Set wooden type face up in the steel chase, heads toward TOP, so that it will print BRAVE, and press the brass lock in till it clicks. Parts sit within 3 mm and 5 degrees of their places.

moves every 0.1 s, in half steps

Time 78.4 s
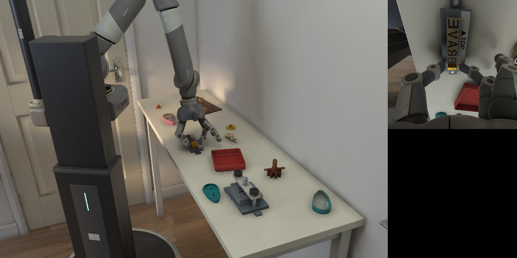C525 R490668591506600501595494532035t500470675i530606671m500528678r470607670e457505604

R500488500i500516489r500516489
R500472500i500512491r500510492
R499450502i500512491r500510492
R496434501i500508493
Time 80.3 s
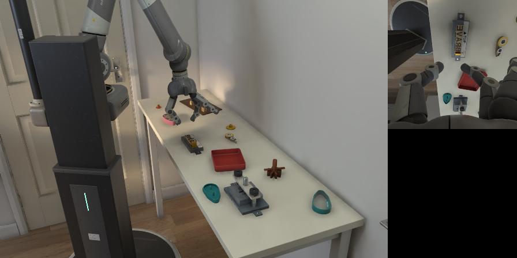C525 R483640590505600502595494532040t500467676i530624657m500530678r470625657e426488604

done
